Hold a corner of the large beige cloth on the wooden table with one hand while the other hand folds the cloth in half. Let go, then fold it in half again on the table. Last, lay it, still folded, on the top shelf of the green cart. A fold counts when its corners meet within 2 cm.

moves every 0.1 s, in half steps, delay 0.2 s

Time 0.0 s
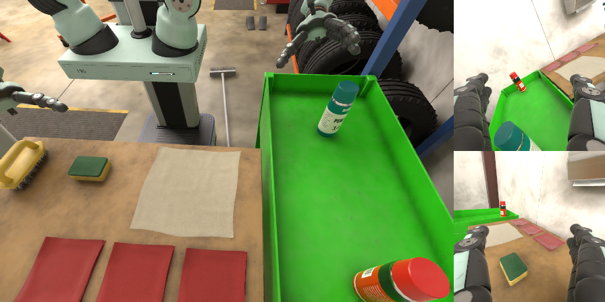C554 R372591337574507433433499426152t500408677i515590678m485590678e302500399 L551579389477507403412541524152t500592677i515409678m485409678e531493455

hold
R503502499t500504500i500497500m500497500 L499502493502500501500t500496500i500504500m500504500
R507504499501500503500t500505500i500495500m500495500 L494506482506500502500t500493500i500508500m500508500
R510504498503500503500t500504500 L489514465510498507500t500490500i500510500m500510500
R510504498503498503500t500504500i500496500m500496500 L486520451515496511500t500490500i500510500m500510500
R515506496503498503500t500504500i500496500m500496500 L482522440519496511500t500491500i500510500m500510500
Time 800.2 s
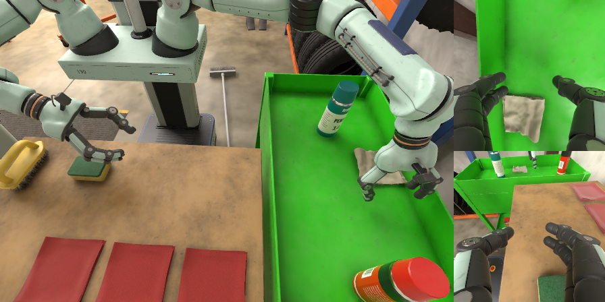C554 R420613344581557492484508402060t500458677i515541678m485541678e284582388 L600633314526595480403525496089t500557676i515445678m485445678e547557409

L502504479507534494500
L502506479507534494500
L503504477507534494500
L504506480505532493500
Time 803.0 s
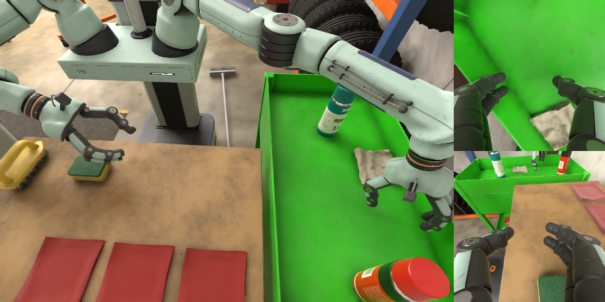C554 R420613344581557492484508402060t500458677i515541678m485541678e284582388 L601636303521596480421528555089t500557676i515445678m485445678e525566381

L498500510500480504500e509500508
L497498512500478504500e509498508
L497498512500478504500e509496508
L498500514500476504500e509498508
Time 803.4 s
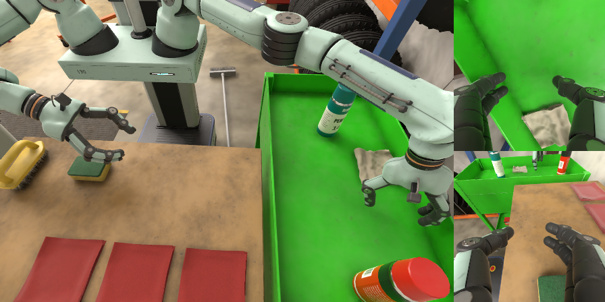C554 R420613344581557492484508402060t500458677i515541678m485541678e284582388 L600636305520596483414526543089t500557676i515445678m485445678e527566383

L498500514500474504500e509500508
L497498516500472504500e511502511
L497498516500472504500e511502511
L497498516500472504500
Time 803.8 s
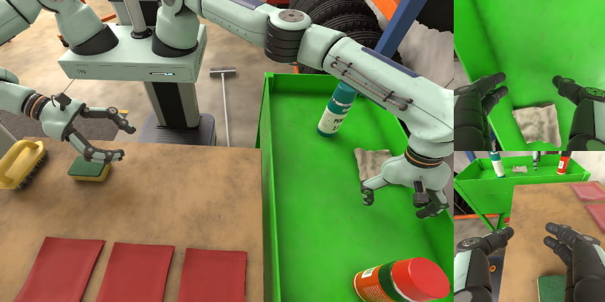C554 R420613344581557492484508402060t500458677i515541678m485541678e284582388 L600636307520597486407523529089t500557676i515445678m485445678e529566385

L497498518500470504500
L498496519501470503500
L498496519501468503500
L500496520502468501500
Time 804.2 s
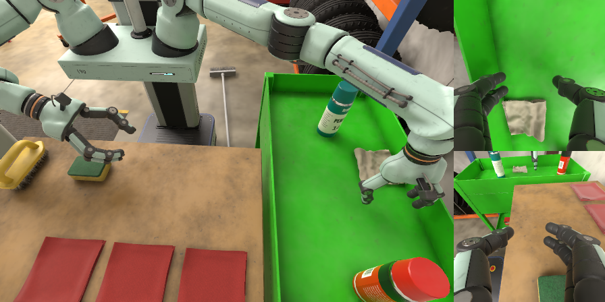C554 R420613344581557492484508402060t500458677i515541678m485541678e284582388 L600636311519598491402520505089t500557676i515445678m485445678e532566388

L500496520502466501500
Re500498500 L499494522502466501500e509504510
L499492522500466500500
L502494520501466498500
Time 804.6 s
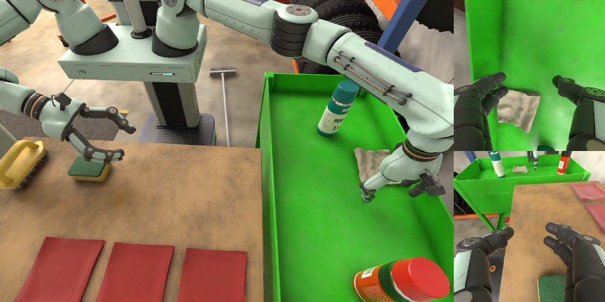C554 R420613344581557492484508402060t500458677i515541678m485541678e284582388 L600635315520598496403520485089t500557676i515445678m485445678e534565390

L502494520501466498500
L500492520499466497500
L503490523500464496500e512500518
L503492523500464496500e508506512
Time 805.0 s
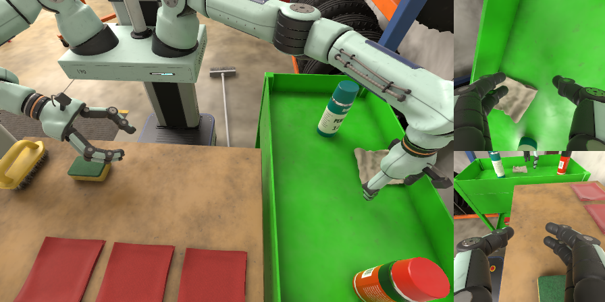C554 R420613344581557492484508402060t500458677i515541678m485541678e284582388 L600634319522598501410520461089t500557676i515445678m485445678e536565393

L502492520500466496500
L502490520499466493500
L503490523499468493500
L504490521499468493500
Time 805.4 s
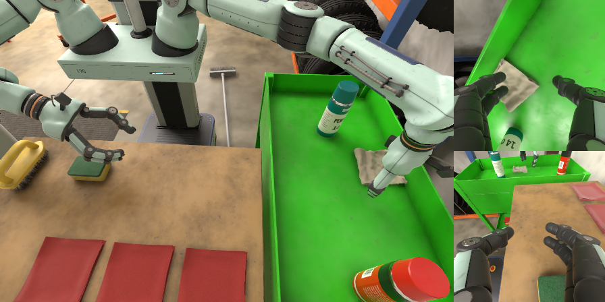C554 R420613344581557492484508402060t500458677i515541678m485541678e284582388 L601631325524597507426523437089t500557676i515445678m485445678e539565396

Re500502500 L505490519499468493500e507502509
L505490519499468493500e507504509
L504490521497470492500
Re503502499 L505488519497472492500e508500512
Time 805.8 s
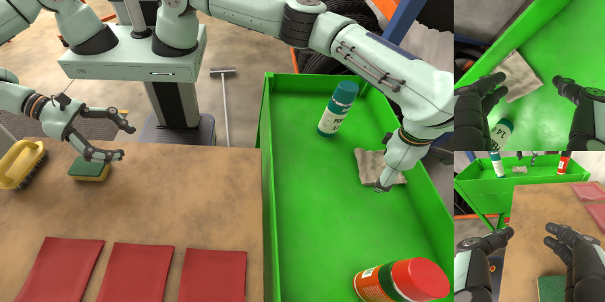C554 R420613344581557492484508402060t500458677i515541678m485541678e284582388 L601629329528595512445526421089t500557676i515445678m485445678e541564400

L504486517497472492500e504500511
L504492517497472492500e505500504
L504492517498474490500e506500507
L504490517498476490500e506500507
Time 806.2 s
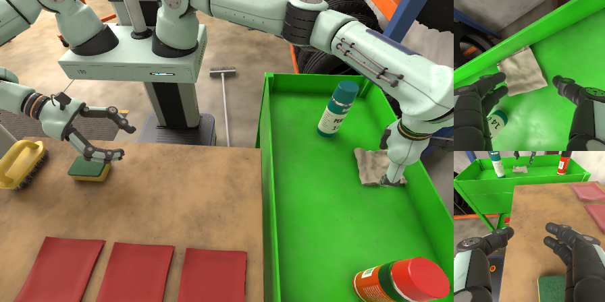C554 R420613344581557492484508402060t500458677i515541678m485541678e284583388 L602627333531594515465526410089t500557676i515445678m485445678e543564403

L504490515497478492500e505498509
L504492515497480492500e506498507
L503492512497480492500e504500506
L503490512497482492500e505496509
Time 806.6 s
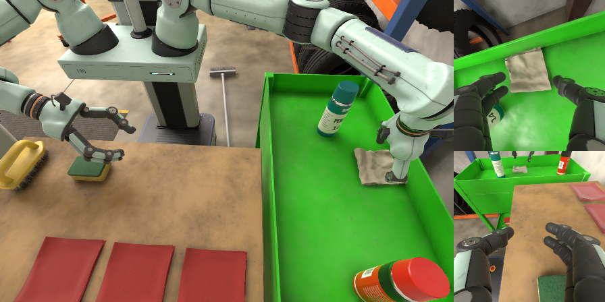C554 R420613344581557492484508402060t500458677i515541678m485541678e284583388 L603625337534592519483526405089t500557676i515445678m485445678e544564405

L502490510497484492500e503500508
L502490510497486492500
L502494510496486494500
L502496510498488495500
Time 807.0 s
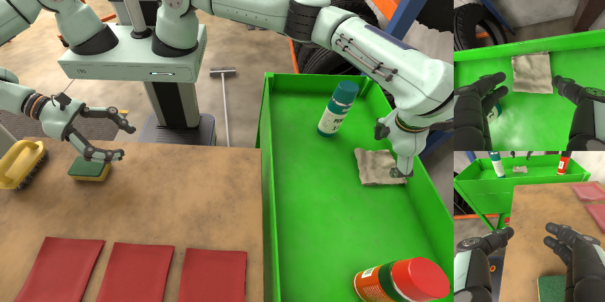C554 R420613344581557492484508402060t500458677i515541678m485541678e284583388 L604623339537591521495524403089t500557676i515445678m485445678e546564407

L504494506498490495500
L502494505499492497500
L500496504499494497500e501504498
L499498502499496497500
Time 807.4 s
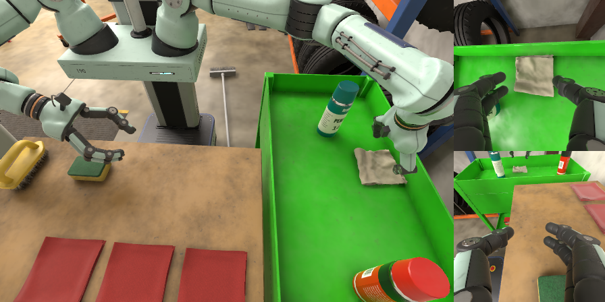C554 R420613344581557492484508402060t500458677i515541678m485541678e284582388 L605622341539589522506522403089t500557676i515445678m485445678e546563408

hold
L502498501500498500500
hold
hold
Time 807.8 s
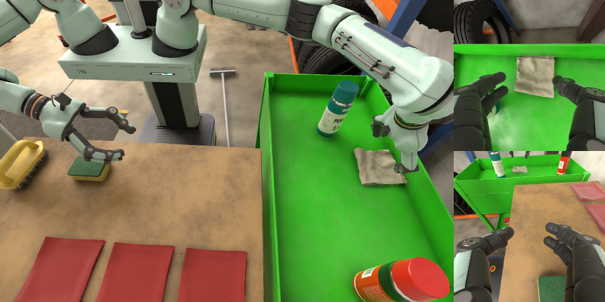C554 R420613344581557492484508402060t500458677i515541678m485541678e284583388 L605622341539589523509521403089t500557676i515445678m485445678e547564408

hold
hold
L515520506
L532540512
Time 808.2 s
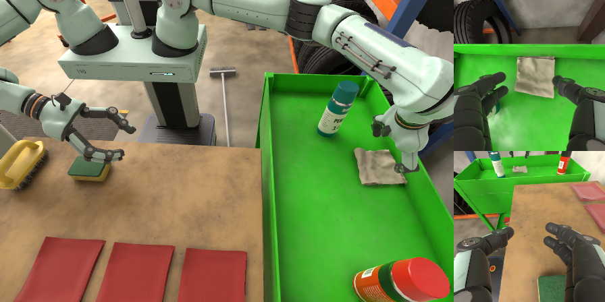C554 R420613344581557492484508402060t500458677i515541678m485541678e284583388 L605622341539589523509521403089t500557676i515445678m485445678e546564408

L541552515
L539550515
L536546513
L532542512
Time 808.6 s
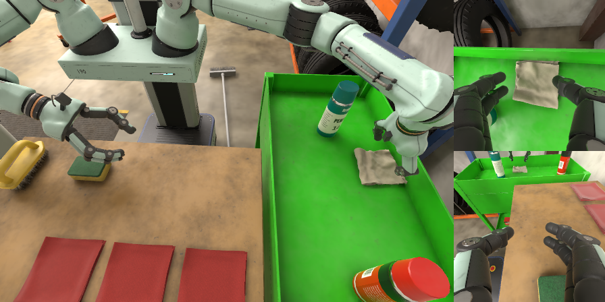C554 R420613344581557492484508402060t500458677i515541678m485541678e284583388 L611630344538589524509522403089t500557676i515445678m485445678e546567407

L519534506
L508524501
L503520499
L500522500
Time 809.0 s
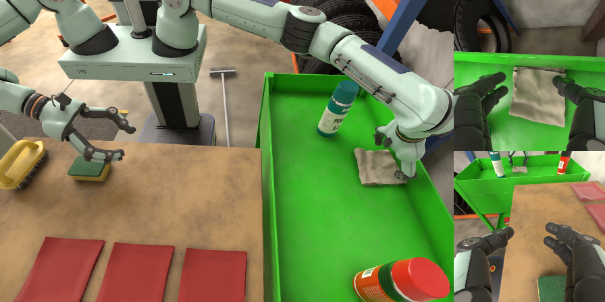C554 R420613344581557492484508402060t500458677i515541678m485541678e284583388 L617638346538589523509522403089t500557676i515445678m485445678e545571406

L500518500
L502510501
L502506501
L503506499
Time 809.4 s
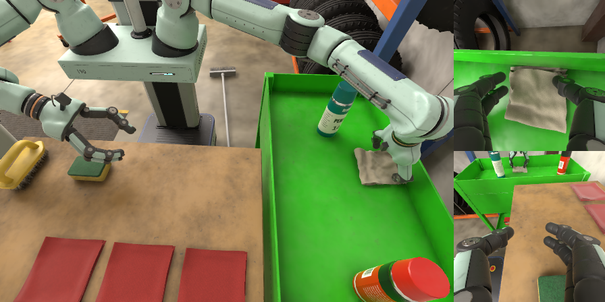C554 R420613344581557492484508402060t500458677i515541678m485541678e284583388 L617642346539589523509521403089t500557676i515445678m485445678e544573405

L502506496
L502506494
L502506494t500502501
L502504494
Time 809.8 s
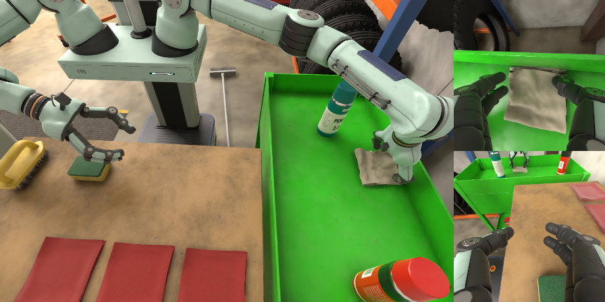C554 R420613344581557492484508402060t500458677i515541678m485541678e284583388 L618642345539589522509521403088t500555676i515445678m485445678e544574405

Lt500503501
L503506499t500504500
hold
L500504500t500504500
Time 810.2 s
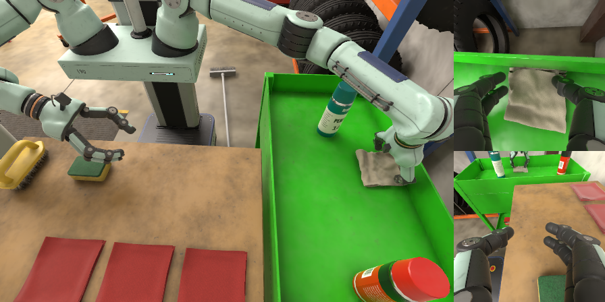C554 R420613344581557492484508402060t500458677i515541678m485541678e284583388 L618642344539589522509520403088t500555677i515445678m485445678e542573402

L497500501
L497496501
L497486501
L496476498
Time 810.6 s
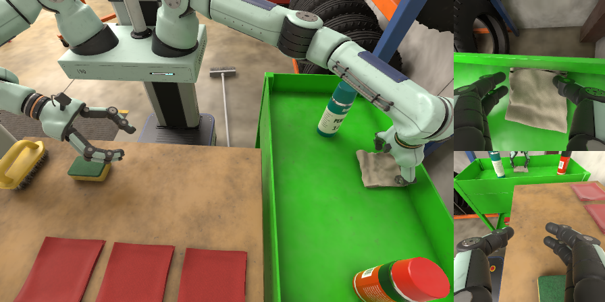C554 R420613344581557492484508402060t500458677i515541678m485541678e284583388 L618641344539589522509520403090t500558677i515445678m485445678e542573402

L485464494t500499500e503492508
L471458487e506490507
L459454480t500498500
L451448477
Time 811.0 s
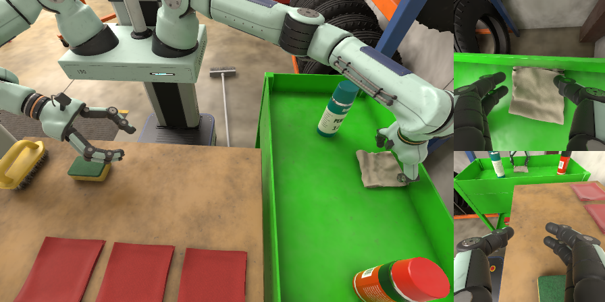C554 R420613344581557492484508402060t500458677i515541678m485541678e284583388 L616636343539589523509521403091t500559677i515445678m485445678e543572403

L447448475
L453450478
L471470486
L490488493
